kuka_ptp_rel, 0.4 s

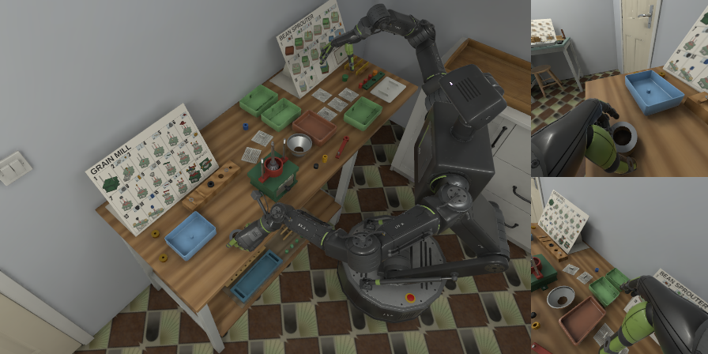R joints 125 73 -86 110 -87 87 -126, 435 -312 316, 4 25 -97, 98 -18 0, 96, tips 15 -12 123, 21 106 124, 4 106 125, -13 107 122, -28 104 102. L joints 92 44 -112 78 46 -53 129, 681 326 29, 46 -27 -85, -50 -87 1, 52, tips 15 -1 124, 15 -92 125, 6 -44 74, -10 -40 66, -21 -39 60. Torso joints 338. Base. Camera 436 937 1287, 13 -57 -81, -98 -21 -1

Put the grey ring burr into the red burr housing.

L: PTP_REL {A1 -0.26, A2 0.08, A3 0.03, A4 -0.05, A5 -0.23, A6 0.17, A7 0.12}
L: GRIP(52.0)
